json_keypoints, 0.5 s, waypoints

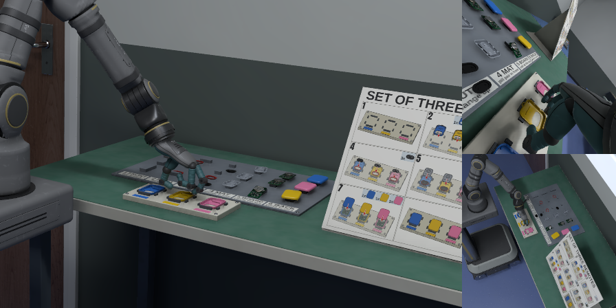R 326 -259 17, 0 0 -100, -3 -100 0, 31, tips 12 9 91, 13 70 91, 5 37 62. Base. Camera -993 -1041 503, 86 44 -25, 47 -88 6
{"arm": {"points": [326.3, -259.5, 136.9, 326.7, -233.4, 17.0, 325.1, -284.8, 16.8], "thumb": [12.3, 9.2, 91.0], "index": [12.9, 69.8, 91.2], "middle": [5.2, 36.6, 62.2]}, "base": [0.0, 0.0, 0.000]}

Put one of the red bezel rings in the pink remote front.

{"arm": {"points": [361.9, -252.0, 151.9, 361.9, -237.1, 32.0, 361.1, -266.0, 31.9], "thumb": [14.3, 22.9, 90.6], "index": [14.6, 54.5, 91.8], "middle": [5.2, 36.6, 61.5]}, "base": [-0.1, -0.1, 0.000]}
